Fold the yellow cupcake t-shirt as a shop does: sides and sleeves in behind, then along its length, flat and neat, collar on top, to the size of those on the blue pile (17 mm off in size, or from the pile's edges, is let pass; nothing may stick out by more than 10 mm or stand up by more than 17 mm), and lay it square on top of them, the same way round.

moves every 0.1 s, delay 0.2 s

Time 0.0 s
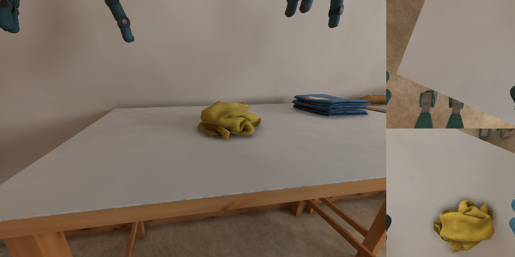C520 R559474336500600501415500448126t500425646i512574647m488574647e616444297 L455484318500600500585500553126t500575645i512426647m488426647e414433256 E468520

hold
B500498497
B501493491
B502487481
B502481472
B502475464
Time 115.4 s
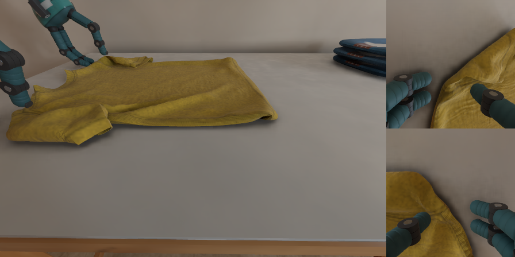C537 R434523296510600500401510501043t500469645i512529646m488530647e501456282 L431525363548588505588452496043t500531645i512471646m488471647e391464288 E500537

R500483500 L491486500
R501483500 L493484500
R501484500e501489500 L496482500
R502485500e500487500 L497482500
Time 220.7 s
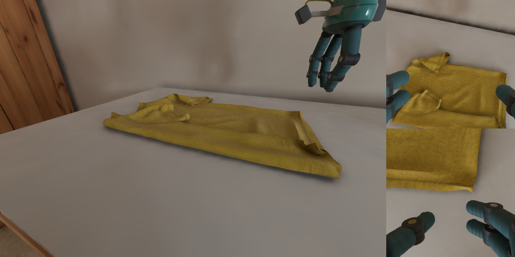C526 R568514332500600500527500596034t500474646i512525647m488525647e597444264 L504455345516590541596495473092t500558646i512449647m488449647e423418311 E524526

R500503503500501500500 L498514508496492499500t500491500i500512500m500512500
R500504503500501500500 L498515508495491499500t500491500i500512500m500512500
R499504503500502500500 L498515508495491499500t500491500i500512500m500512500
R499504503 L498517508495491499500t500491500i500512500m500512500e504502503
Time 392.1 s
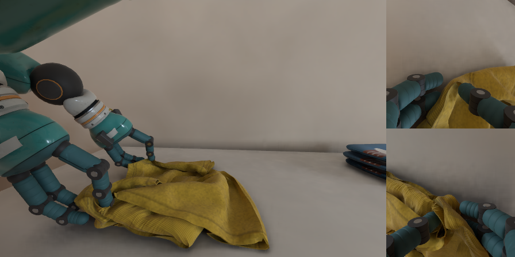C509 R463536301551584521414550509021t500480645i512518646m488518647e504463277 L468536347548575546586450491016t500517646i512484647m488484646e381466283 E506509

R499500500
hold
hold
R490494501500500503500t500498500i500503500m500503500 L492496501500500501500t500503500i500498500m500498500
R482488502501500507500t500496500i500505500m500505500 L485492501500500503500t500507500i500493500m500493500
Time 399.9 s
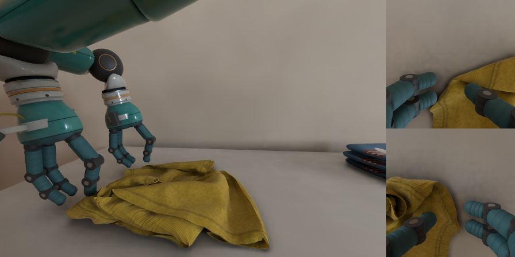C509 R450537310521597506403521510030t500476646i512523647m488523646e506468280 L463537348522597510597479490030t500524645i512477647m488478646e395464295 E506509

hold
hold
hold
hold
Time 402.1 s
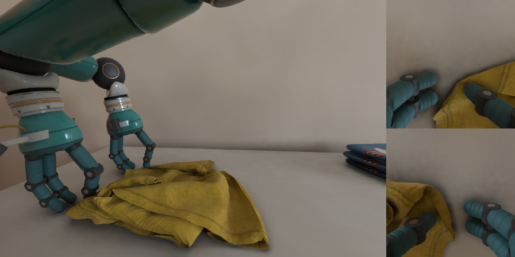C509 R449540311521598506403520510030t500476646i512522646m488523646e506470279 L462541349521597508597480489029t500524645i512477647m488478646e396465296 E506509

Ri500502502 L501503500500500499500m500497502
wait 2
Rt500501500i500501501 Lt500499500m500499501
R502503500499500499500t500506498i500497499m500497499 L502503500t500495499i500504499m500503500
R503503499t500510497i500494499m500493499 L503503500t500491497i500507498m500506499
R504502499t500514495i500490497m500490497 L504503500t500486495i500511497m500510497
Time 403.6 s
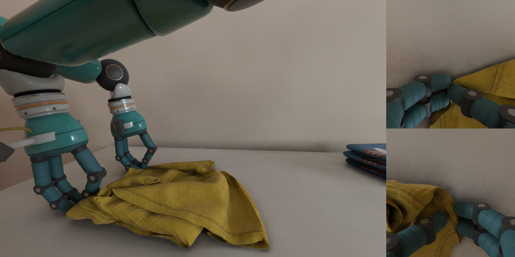C509 R452541310522598505403521510009t500487645i512512645m488513646e509470282 L465541348522597508597479489000t500506641i512492643m488492643e398466297 E506509

Rt500504500i500498501m500495500 Lt500498502i500503501m500501502
Rt500505500i500498501m500495500 Lt500496500i500505500m500501501
Rt500505500i500498501m500495500 Lt500495500i500505500m500502502
Rt500505500i500498501m500495500 L500503500t500494500i500505500
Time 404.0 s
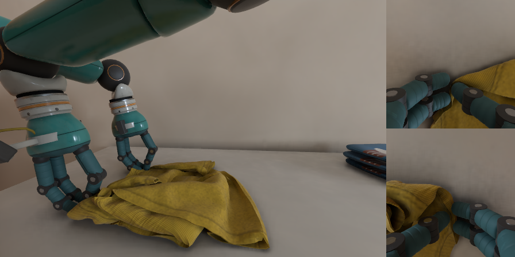C509 R453541310521598505403521510001t500491645i512509645m488509646e510470282 L466541349522597508597479489000t500509646i512491647m488493645e398466297 E506509

Rt500506500i500497501m500495500 Li500505500m500502501
Ri500497501m500494500 Lt500494499i500505499m500504500
Rt500502499i500496500m500494499 Lt500498498i500504499m500505500
Ri500495500m500497499 L500504500t500495498m500501500
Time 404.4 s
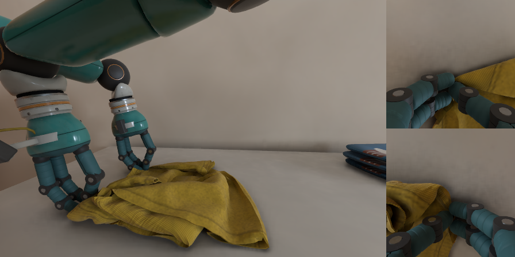C509 R453541310521598505403521510000t500494647i512506646m488506648e510470282 L466541349522597508597479489000t500506647i512496647m488494646e398466297 E506509

R501503501500500500500t500505498i500499500m500496498 Lt500489495i500506497m500505498
Rt500512495i500496498m500492496 Lt500483492i500510495m500509496
Rt500517492i500493496m500488494 Lt500481491i500512494m500511495
Rt500519490i500490494m500485493 Lt500484491i500510495
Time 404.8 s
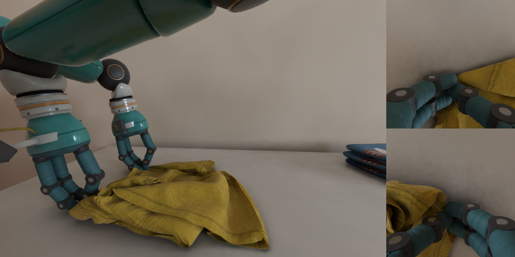C509 R453541310521598505403521510000t500494647i512503647m488505648e510470282 L466541349522597508597479489000t500505646i512499646m488495646e398466297 E506509

Ri500491495
hold
Rt500513493 Lt500487493
L500502500
R500499500500500502500 L500499500500500502500
R500496499500500503500 L500496500499500504500
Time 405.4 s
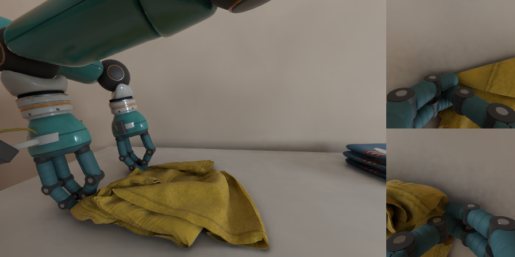C509 R453541310522598505403521510000t500500644i512503645m488501646e510470282 L466542348522597508597479489000t500501645i512499646m488497645e398466297 E506509

R500493500499500504500 L501493500499500505500
R500491500499500505500 L501490500500500505500
R501490501499501506500 L500489500500500505500t500491496i500508497m500505498
R501489500499501506500 L500490500499500505500t500495497i500504498m500502499
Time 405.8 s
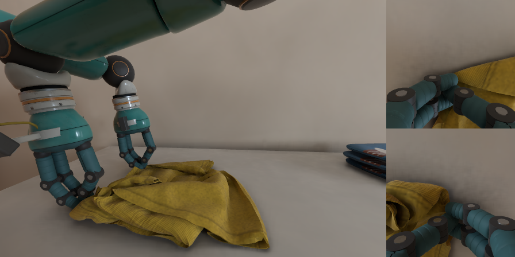C509 R453539310517598504402516510000t500500644i512503645m488500646e513468284 L466539348516598508598485489000t500500645i512499646m488498645e400465298 E506509

R501491500499500505500 L501491500499500505500t500494497i500505498
R500493500499500504500 L501493500499500504500t500492496i500507497m500504498
R500496500 L501496500t500490495i500508496m500506497
L500499500500500501500t500489495i500509496m500507497
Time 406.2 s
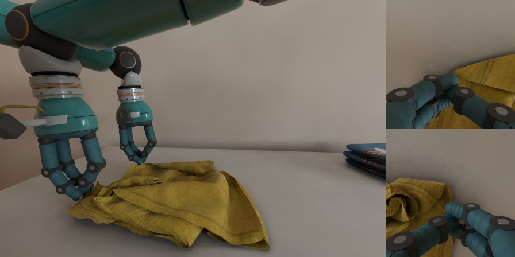C509 R453534310508600503401508510000t500500644i512503645m488500646e520465288 L466535348509599506599492489000t500501645i512499646m488497646e403462300 E506509

R500500500 Lt500488493i500511495m500508496
Lt500487493i500512495m500509496
L500500500t500505501i500497500m500497501
Lt500506500i500496500
Lt500506500i500496500m500496501
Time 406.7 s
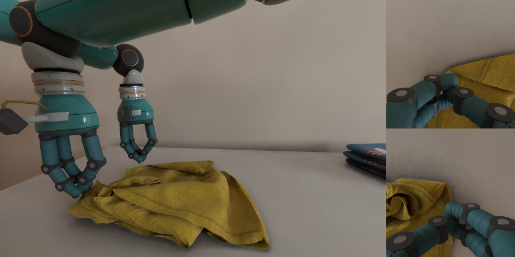C509 R453534310508600503401507510000t500500644i512503645m488500646e520464289 L466534348508600506599493489000t500500645i512499647m488498645e404461300 E506509

Lt500503500m500497501
Lt500500499i500499500m500499500
R500500500500500501500t500509495i500494497m500493497 L499500500t500502500i500496501m500497501
R499500501t500494499i500506500m500507500 L498500500499500501500t500512501i500487502m500489501
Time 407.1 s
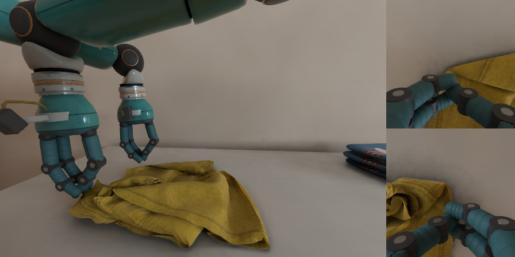C509 R453534310508600503401507510000t500500644i512503645m488500646e520464289 L466534348508600506599493489000t500504644i512498645m488496646e404461300 E506509

R499501502500500501500t500478501i500518501m500516500 L498501500499500502500t500523502i500479502m500480502
R499501502500500502500t500473501i500522501m500521500 L498501500499500502500t500524501i500476501m500478501
R499500502500500502500t500477502i500520501m500519501 L497500500499500502500t500516500i500484500m500485500
R499500502499500502500m500515501 L497500500499500502500t500507500
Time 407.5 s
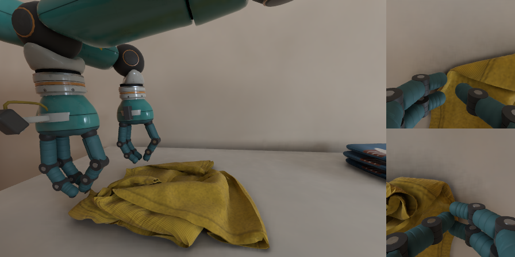C509 R453534310506600503401506510004t500489644i512512646m488508645e520465289 L465535348506600506599495489017t500518645i512484647m488484647e404461300 E506509

R498501501499500503500 L498501500499500502500
R499502501500500503500t500498500 L498502500499500503500
R500502501500500502500
R500502501500500502500 L499502500499499502500t500499500i500501500
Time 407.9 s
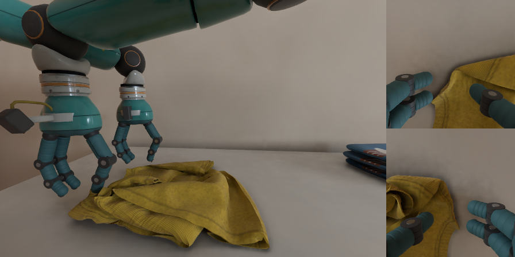C509 R452534311502600502401502510037t500473645i512527646m488526646e522465290 L464535348503600504599498489040t500529645i512472647m488473647e405461301 E506509

R499503501 L499503500m500501500
R500505500499500501500 L500505500
R500506500 L500506500
R500506500499500500500 L500507501499500500500
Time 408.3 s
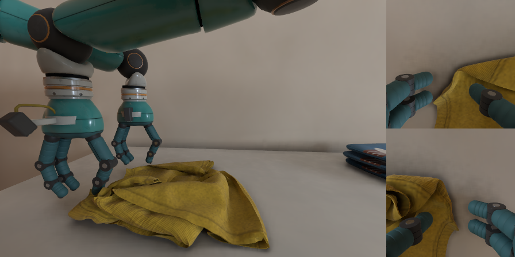C509 R452536311500600501401500510038t500472645i512527646m488527646e523467290 L463536348500600503600500490039t500529645i512473647m488473647e406462301 E506509

R500506500 L500506501
R500505500 L500506500
R500504500 L500504500
L500502500
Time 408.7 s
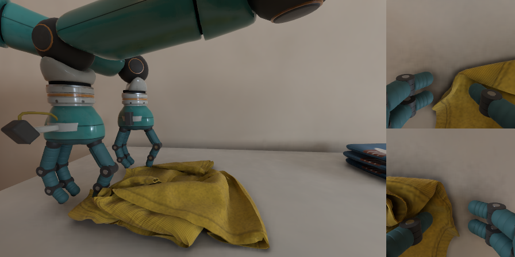C509 R452538311500600501401500510038t500472645i512527646m488527646e523468290 L463539348500600502600500490038t500529645i512473647m488473647e407463302 E506509

hold
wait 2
R500502500 L500502500
R500503500 L500503500
R500503500 L500503500
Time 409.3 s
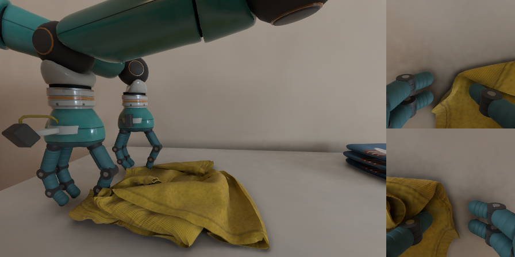C509 R452539311500600501401500510038t500472645i512527646m488527646e523469290 L463540348500600502600500490038t500529645i512473647m488473647e407464302 E506509

R500503500 L500503500
R500503500 L500504500
R500503500 L500504500
R500503500 L500503500
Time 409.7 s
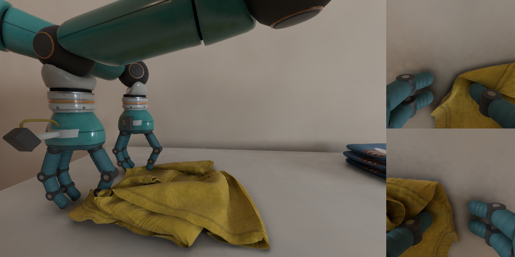C509 R452540311500600500401500510038t500472645i512527646m488527646e523469290 L463541348500600502600500490038t500529645i512473647m488473647e407464302 E506509

R500504500 L500504500
R500504500
R500504500499500500500
Lt500500501
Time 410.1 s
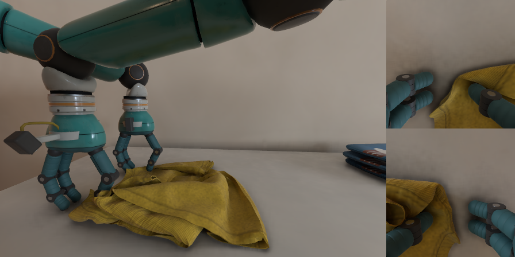C509 R452541312500600501401500510038t500472645i512527646m488527646e523470290 L464542349501600502600500490038t500528645i512473647m488473647e407465302 E506509

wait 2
Rt500499501 Lt500501501
Lt500499500i500502499m500501499
R501503500t500505499i500496499m500496499 L500504500t500494499i500506499m500505499
Rt500510497i500492498m500492498 L501504500t500489497i500509498m500509498
R502503500t500515496i500488498m500488497 L501503500t500499500i500501500m500501500
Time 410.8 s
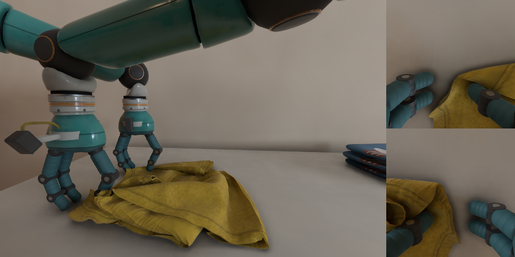C509 R452541312500600500401500510038t500472645i512527646m488527646e523470290 L464541349501600502600499490037t500527645i512473647m488473647e407465302 E506509

R502503500t500499501i500501501m500501501 L500503500t500498501i500503501m500503501
R502502500t500499503i500499502m500499502 L501502499t500499502i500503501m500502501
R502502500t500498503i500499502m500499502 L502503499
R503503500t500500502 L502504500t500497501i500505500m500504500
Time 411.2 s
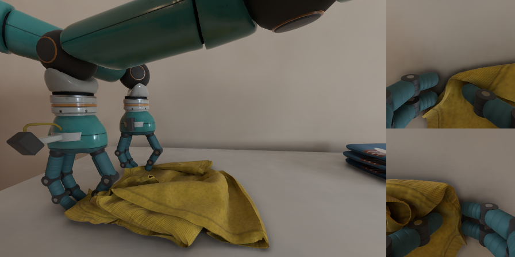C509 R453541311500600500401500510018t500483642i512519645m488518645e524470291 L464542349501600502600499490026t500521644i512478646m488478646e408465302 E506509

R503504500t500502501i500495500m500496500 L502504500t500497501i500505500m500505500
R503504500t500502501i500495500m500495500 L502504499t500497501i500505500
R503504500t500502501i500495500m500495500 Lt500497501i500505500m500505500
R503504500t500502501i500495500m500495500 L501504500t500497501i500505500m500505500
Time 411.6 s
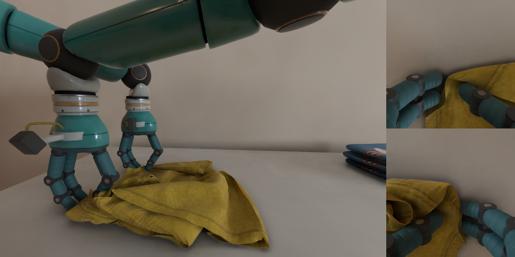C509 R453541311500600500401500510017t500484644i512518647m488518646e525470291 L466542349501600502600499490017t500516645i512484647m488482646e408465303 E506509

Rt500502501i500495500m500495500 L501504500499501501500t500496501i500505500m500505500
Rt500502501i500495500m500495500 Lt500496500i500505500m500505500
R501503500t500502501i500495500m500495500 Lt500496500i500505500m500505500
Rt500503501i500495500m500494500 Lt500495500i500505500m500506500
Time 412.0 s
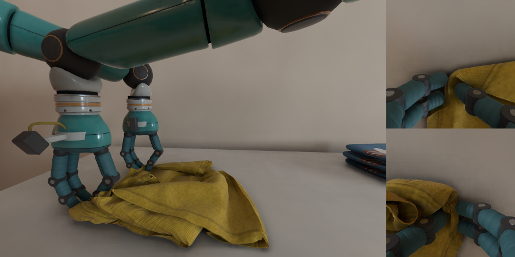C509 R454541311500600500401500510009t500488644i512513647m488514647e526470292 L467541348501600502599499490007t500512645i512489647m488487647e409465303 E506509

Rt500503501i500494500m500494500 Lt500501501i500506500m500506500
Rt500499500i500494499m500493499 L498504500t500501500i500506499m500507499
Ri500493499m500493499 L498504500i500506499m500507499
Ri500494500m500493499 Lm500507499
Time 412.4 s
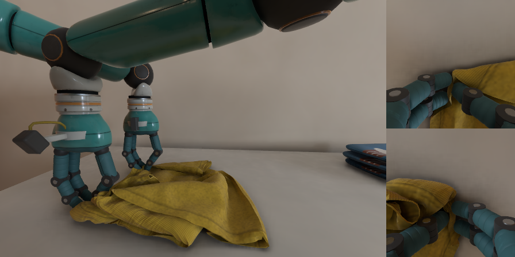C509 R455541311500600500401500510003t500489646i512508647m488510648e526470292 L467541348501600502599500489000t500509646i512494647m488491648e409465303 E506509

R500503500i500495500m500493499 Lt500493498i500505498m500505498
Rt500506498i500496498m500494497 Lt500487495i500509495m500509495
Rt500513495i500492495m500490495 Lt500481491i500514492m500513492
Rt500519492i500488493m500486493 Li500514493
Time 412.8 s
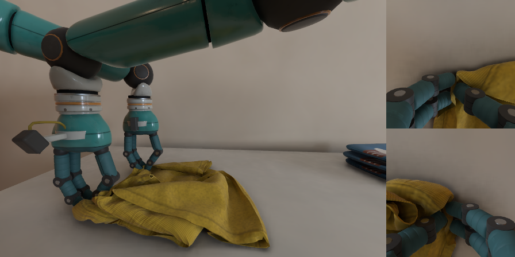C509 R454541311500600500401500510000t500487645i512502647m488505648e526470292 L466541348500600502599500490000t500511646i512497647m488496647e409465303 E506509

Rt500517492 Lm500512494
hold
hold
R501496500501501500500 L499497499501499500500
R502489500502501500500 L499490499
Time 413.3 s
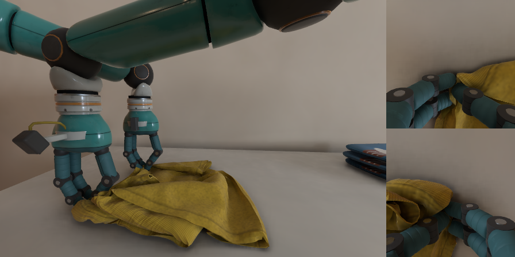C509 R455541311500600500401500510000t500490645i512502646m488503647e526470292 L467541348500600502599500489000t500510645i512498646m488497646e409465303 E506509

R503482499503500500500 L501483500502500500500
R504478498503500500500 L502479499503500500500
R506477498503500499500 L503477498503500500500
R507476498503500499500 L503476499504500500500
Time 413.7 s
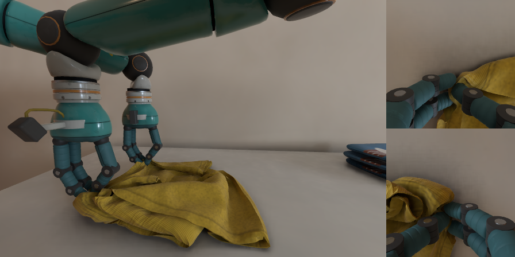C509 R456535311500600503401500511000t500491645i512501646m488503647e528466292 L467536348501600504600500490000t500509645i512498646m488497646e408463302 E506509

R508475497503500499500 L505476499504500500500
R510475496504500499500e511478500 L506475498504500500500
R512477496504500500500 L507475498505500500500
R513478496504500500500 L508476498505500500500
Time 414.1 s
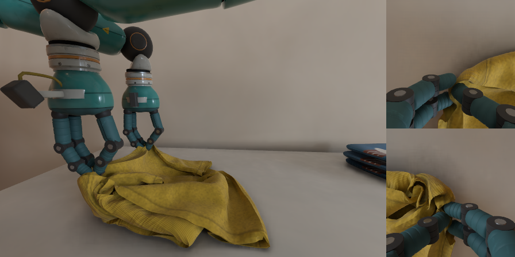C509 R459524310501600509401500511000t500491645i512501646m488503647e532459293 L469526347501599510600500490000t500509645i512498646m488497646e407458301 E506509

R513480496503500499500 L508480498504500499500
R513481496503500499500 L508480499504500499500i500512494
R512484496502500499500 L508483498503500500500
R510487497502500500500 L507487498503500500500
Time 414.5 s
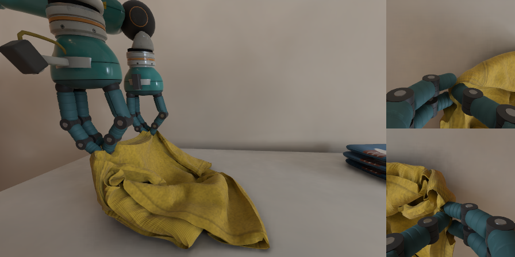C509 R465514308502599515401500511000t500491645i512501646m488503647e539450293 L472515347502598518600500490000t500509645i512498646m488497646e407452299 E506509

R506493498 L504493499
hold
hold
hold
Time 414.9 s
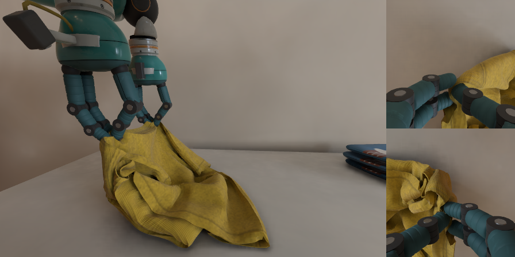C509 R468511307501598517401500511000t500491645i512501646m488503647e542447293 L474511346502598521600500490000t500509645i512498646m488497646e407450299 E506509

hold
R503494499501500499500 L504493500501500500500
R507487499502500499500t500521489i500484491m500483491 L507486499502500500500t500478488i500517491m500516491
R509482498503500500500t500523487i500483490m500482489e508486497 L509482498503500499500t500476486i500518490m500518490
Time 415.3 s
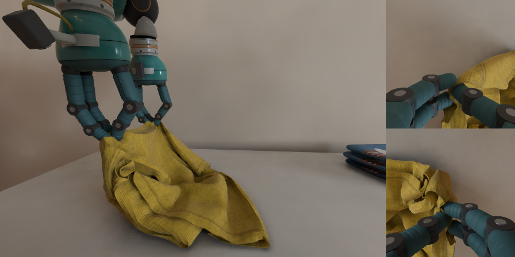C509 R468511307502599517401500511000t500491645i512501646m488503647e542447293 L474511346502598521600500490000t500509645i512498646m488497646e408450299 E506509

R510481497m500481489e511484496 L509482497e504488498
R511479497502500500500 L509479497502500500500
R512477497503500499500 L511476498503500500500
R513477497503500499500 L512476498503500500500
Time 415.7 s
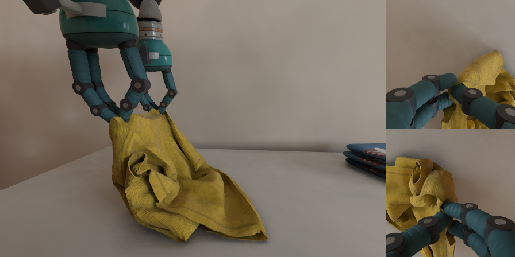C509 R472502306502598521401500511000t500491644i512501646m488503646e546442292 L478502346502597524600500490000t500509645i512498646m488497646e409446299 E506509

R514475497503500499500 L513475498504500500500
R515473497503500500500 L514474497504500500500
R515472496504500500500 L514472497504500499500
R516472496504500499500 L515471497504500499500
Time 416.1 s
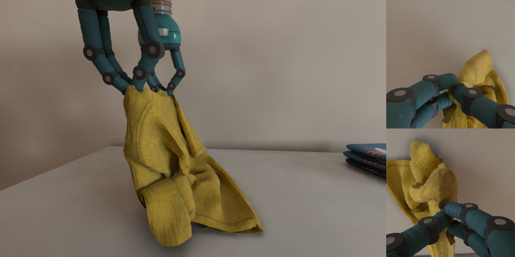C509 R478492305503597526401500510000t500491644i512501646m488503646e551435290 L484491345502596529600501490000t500509645i512498646m488497646e413441299 E506509

R517471496504500499500e515482490 L516471497504500499500
R517470497504500499500e516482489 L516470497504500500500
R517469497504500499500e515483489 L517469496504500500500
R518470496504500499500e516484489 L517469496504500500500
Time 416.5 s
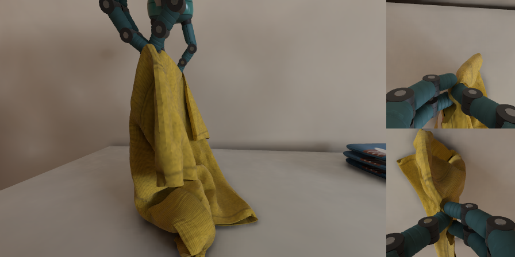C509 R485479304503595532401500510000t500491644i512501646m488503646e558428286 L490478343504594535600500490000t500509645i512498646m488497646e418436298 E506509

R518470496504500499500 L518470497504500499500
R518470496504500500500 L518471497504500499500
R518470497503500500500 L518470497504500500500
R518470497503501499500 L518470497504500500500
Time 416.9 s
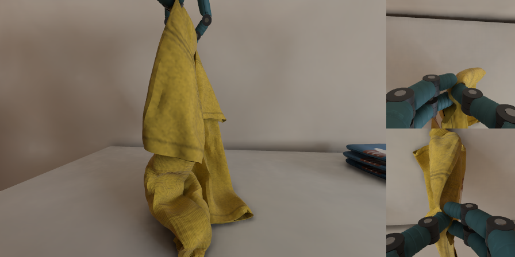C509 R493465302504593538401500510000t500491644i512501646m488503646e565421281 L498465342504591540599500490000t500509645i512499646m488497646e426429297 E506509

R518471497504501499500 L517471497505500500500
R516472496504500499500 L516472497505500499500
R516473496504500499500e513489486 L516473497504500499500
R515473497504500500500e512489486 L515474497504500500500
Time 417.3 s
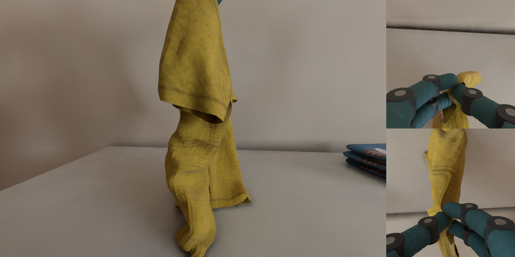C509 R501452301505590543401500511000t500491644i512501646m488503646e571417277 L506452341504589546599500490000t500508645i512499646m488497646e434423295 E506509

R515474497504500500500 L515475497504500500500
R514476497503500499500 L514476497504500499500
R513478498503500499500 L513479498503500499500
R511479498503500500500 L512480498503500500500
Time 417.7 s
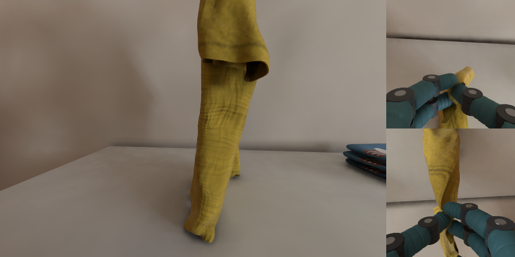C509 R508441300505588548401500510000t500491644i512501646m488503646e576412271 L512441340505586551599500490000t500508645i512499646m488497646e442418291 E506509

R511481498503500500500 L511481498503500500500
R511483498503500500500 L510483498503500500500
R509485499502500499500 L509485498
R505491499 L505491499501500500500
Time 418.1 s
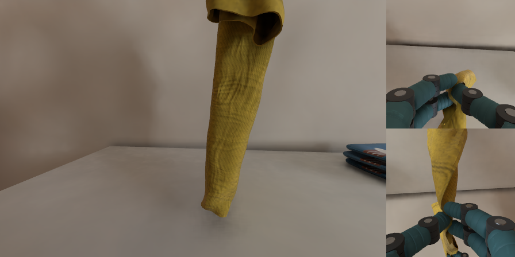C509 R513432299505586551401500510000t500491644i512501646m488503646e579410268 L517432339505584554599500490000t500508645i512499646m488497646e449415288 E506509

hold
hold
hold
hold
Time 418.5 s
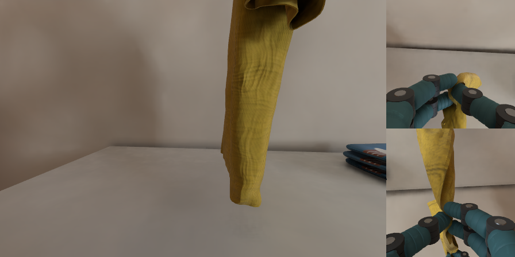C509 R515429298506585552401501510000t500491644i512501646m488503646e580409266 L519429338505583555599500490000t500508645i512499646m488497646e453413286 E506509

hold
hold
hold
hold
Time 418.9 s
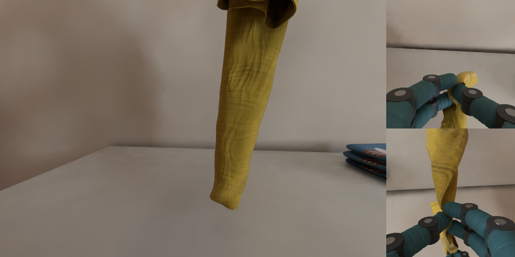C509 R515429298506585552401501510000t500491644i512501646m488503646e580409266 L519429338505583556599500490000t500508645i512499646m488497646e452413286 E506509

hold
hold
hold
hold
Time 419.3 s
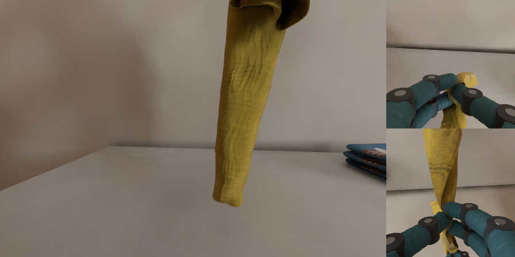C509 R515429298506585552401501510000t500491644i512501646m488503646e580409266 L519429338505583555599500490000t500508645i512499646m488497646e452413286 E506509

hold
hold
hold
hold
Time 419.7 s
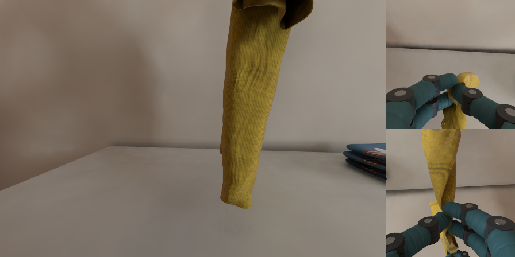C509 R515429298506585552401501510000t500491644i512501646m488503646e580409266 L519429338505583555599500490000t500508645i512499646m488497646e452413286 E506509

R513501499501500500500 L514501499501500500500
R527502497502500501500e527505491 L527502498502500499500
R535503496502500501500e532507489 L534503496
R534502496502500500500e530508489 L534503496502500500500
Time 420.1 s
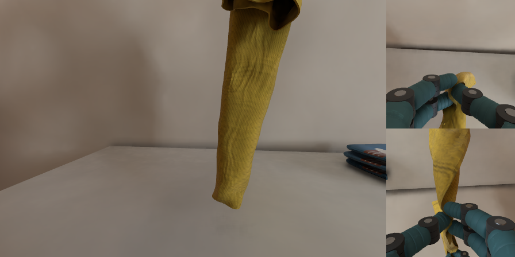C509 R519429298506584553401501510000t500491644i512501646m488503646e583410266 L523429338506583556599500490000t500508645i512499646m488497646e455413286 E506509

R531502496 L532503497502500500500
R528502496501500500500 L528503498502500499500
R518502498 L518502498
hold
